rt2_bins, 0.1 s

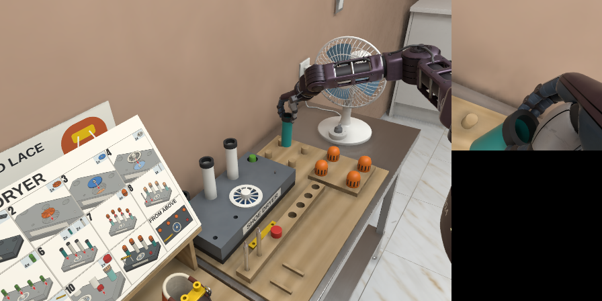R 492 -515 199, 5 -4 -100, 76 -64 6, 35, tips 12 15 104, 20 63 105, 5 63 105, -8 34 48, -18 34 43. Base. Camera 322 514 794, 30 -77 -57, -95 -31 -8

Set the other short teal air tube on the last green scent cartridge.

0 139 142 133 128 126 137 191 128 128 128 128 128 128 128 128 128 128 128 128 128 128 128 128 128 128
